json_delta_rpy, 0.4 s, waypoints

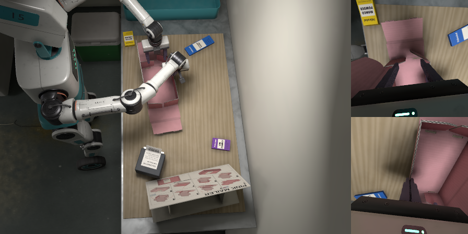R 592 -10 72, -1 25 -97, -100 1 1, 2. L 522 79 94, 2 -1 -100, 100 2 2, 76. Base. Camera 381 -797 1616, 11 33 -94, 98 -20 4

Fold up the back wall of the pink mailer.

{"right": {"position": {"x": 2.7, "y": -1.0, "z": -17.0}, "rotation": {"roll": -0.2, "pitch": 0.5, "yaw": 0.6}, "grip": 0.00}, "left": {"position": {"x": -7.2, "y": -3.1, "z": -4.2}, "rotation": {"roll": 0.1, "pitch": -5.0, "yaw": -1.5}, "grip": 0.84}, "base": {"forward": 0.0, "left": -0.1, "turn_left": 0.0}}
